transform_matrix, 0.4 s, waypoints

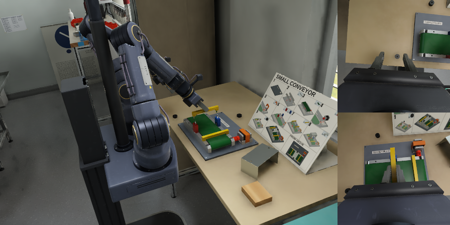R 384 52 165, 62 0 -79, 0 -100 0, 13. L 309 341 173, 47 0 -88, 0 -100 0, 54. Base. Camera -95 -1020 789, 24 85 -47, 94 -32 -11
right matrix: 0.788 0.000 0.616 0.384 0.001 -1.000 -0.001 0.052 0.616 0.001 -0.788 0.165; gripper: 0.013
left matrix: 0.883 0.002 0.470 0.309 0.002 -1.000 0.000 0.341 0.470 0.001 -0.883 0.173; gripper: 0.054
base: 0.000 0.000 0.000

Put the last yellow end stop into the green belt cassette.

right matrix: 0.788 0.003 0.615 0.386 0.000 -1.000 0.005 0.139 0.615 -0.004 -0.788 0.131; gripper: 0.000
left matrix: 0.882 0.001 0.470 0.309 0.001 -1.000 0.001 0.341 0.470 0.000 -0.882 0.173
